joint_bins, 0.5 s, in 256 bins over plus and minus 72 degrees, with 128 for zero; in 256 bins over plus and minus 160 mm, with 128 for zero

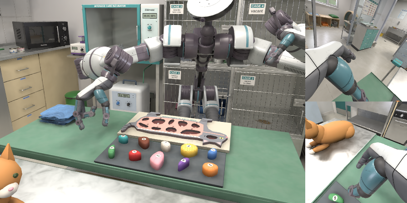R joints 100 63 -54 109 44 -100 125, 803 -444 106, 43 19 -89, 14 -98 -14, 40, tips 21 17 153, 21 100 154, 8 54 93. L joints 96 61 -29 143 46 -103 121, 650 252 311, 61 -43 -66, -61 -79 -5, 119, tips 21 13 152, 30 -130 154, 6 -130 154. Torso joints 269. Camera 1588 -153 473, -94 -9 -33, -10 99 0

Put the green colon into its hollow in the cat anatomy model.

142 117 109 121 125 123 126 85 128 128 128 128 128 128 128 128 128 128 128 128 128 128 128 128 255 128 128 128 128 128 128 128 128 128 128
